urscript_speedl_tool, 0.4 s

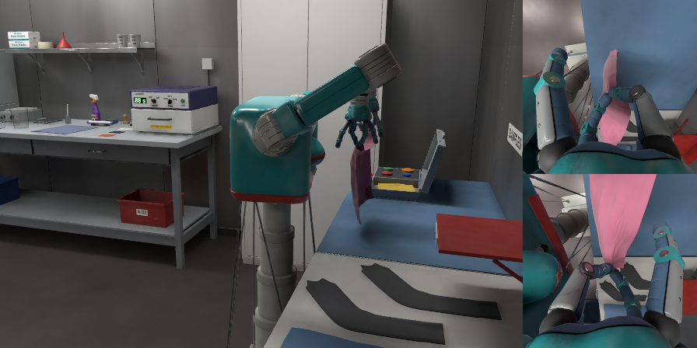R 310 300 1562, -1 100 0, 45 0 -89, 0, tips 0 -2 120, 75 0 122, 0 9 120, -75 0 122. L 385 297 1768, 1 100 0, 89 -1 45, 0, tips 0 7 121, 75 0 122, 0 -5 120, -76 0 121. Base. Camera 628, 0 25 97, 100 1 0

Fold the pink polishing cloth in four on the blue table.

speedl(in_tool([0.020, 0.034, 0.112, 0.00, 0.00, 0.00]), a=5) # right
rq_move(254) # right
set_thumb([0.000, 0.000, 0.000]) # right
set_index([0.000, 0.000, 0.000]) # right
set_middle([0.000, 0.000, 0.000]) # right
set_ring([0.000, 0.000, 0.000]) # right
speedl(in_tool([-0.021, 0.033, 0.115, 0.00, 0.00, 0.00]), a=5) # left
rq_move(255) # left
set_thumb([0.000, 0.000, 0.000]) # left
set_index([0.000, 0.000, 0.000]) # left
set_middle([0.000, 0.000, 0.000]) # left
set_ring([0.000, 0.000, 0.000]) # left
set_base([0.000, 0.000, 0.000])
